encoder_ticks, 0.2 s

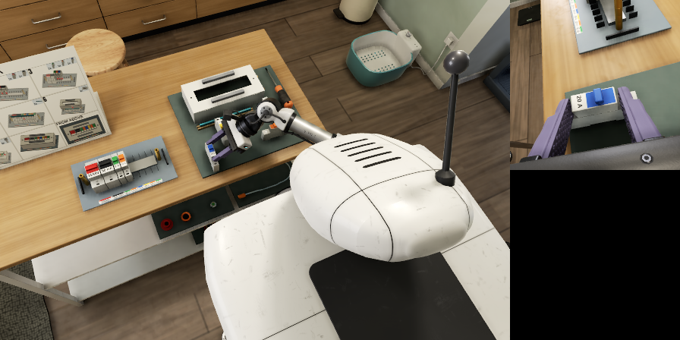R joints 82 71 -97 121 -69 62 -57, 628 44 70, 3 78 -63, 100 -4 0, 49. Torso joints 639. Base. Camera 74 230 1118, 38 -24 -89, -40 -91 8
2984,2851,947,3425,1262,2756,1395,49,639,0,0,2048

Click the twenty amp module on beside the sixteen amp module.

2984,2852,947,3425,1262,2756,1395,7,639,0,0,2048
